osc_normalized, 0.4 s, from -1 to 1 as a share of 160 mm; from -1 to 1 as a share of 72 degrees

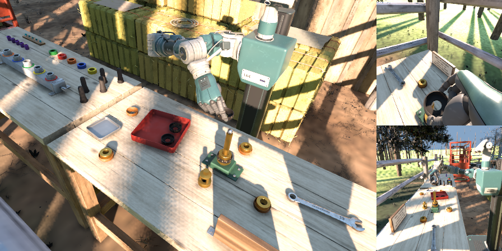R 517 62 250, -28 46 -84, 84 54 1, 33, tips 15 14 124, 14 78 125, 7 45 63, -10 41 57, -21 41 51. Base. Camera 1125 300 731, -65 -40 -65, -56 83 5

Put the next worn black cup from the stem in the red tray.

[-0.113, -0.647, -0.135, -0.001, 0.005, 0.133, 0.63, 0.000, 0.000, 0.000, 0.000, 0.000, 0.000, 0.000, 0.000, 0.000, 0.002, 0.011, -0.005, -0.003, 0.008, -0.001, 0.000, 0.000, 0.000]
